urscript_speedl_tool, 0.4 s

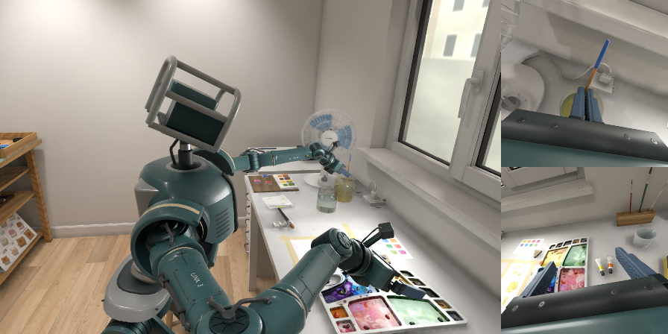R 335 466 596, 82 50 27, 31 0 -95, 110. L 459 546 1420, 77 59 25, 31 0 -95, 4. Base. Camera 675, 1 34 94, 100 -2 0

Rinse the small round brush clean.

speedl(in_tool([0.000, 0.000, 0.000, 0.00, 0.00, 0.00]), a=5) # right
rq_move(0) # right
speedl(in_tool([-0.031, 0.019, -0.044, 0.00, 0.00, 0.00]), a=5) # left
rq_move(255) # left
set_base([0.000, 0.000, 0.000])
